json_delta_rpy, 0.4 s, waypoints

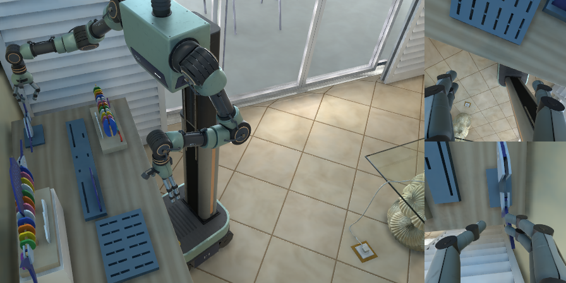R 470 -593 188, 7 4 -100, 94 -33 5, 31, tips 0 -25 145, 12 24 146, -12 24 147. L 263 258 219, -1 0 -100, 0 -100 0, 126, tips 0 75 145, 12 -74 147, -12 -74 147. Base. Camera 701 1043 1375, -45 -53 -72, -78 63 3

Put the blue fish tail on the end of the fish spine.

{"right": {"position": {"x": -4.2, "y": 0.4, "z": 2.1}, "rotation": {"roll": 0.0, "pitch": -0.2, "yaw": 0.0}, "thumb": {"thumb_x": 0.0, "thumb_y": -0.1, "thumb_z": 0.0}, "index": {"index_x": 0.0, "index_y": 0.1, "index_z": -0.1}, "middle": {"middle_x": 0.0, "middle_y": 0.1, "middle_z": -0.1}}, "left": {"position": {"x": -4.0, "y": 0.8, "z": 0.9}, "rotation": {"roll": 0.0, "pitch": -0.2, "yaw": 0.0}}, "base": {"forward": 13.5, "left": -1.8, "turn_left": 2.7}}
